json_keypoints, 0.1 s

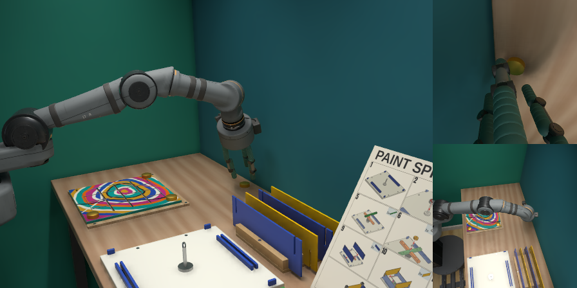R 809 -4 49, 34 35 -87, -62 -62 -48, 52. Base. Camera 138 -1195 522, 42 87 -27, 89 -45 -5
{"arm": {"points": [768.8, -45.3, 154.3, 831.6, 18.7, 66.8, 787.0, -26.0, 31.9]}, "base": [0.0, 0.0, 0.000]}

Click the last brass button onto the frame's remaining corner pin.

{"arm": {"points": [769.4, -44.9, 153.5, 833.0, 18.8, 66.3, 788.3, -25.8, 31.1]}}
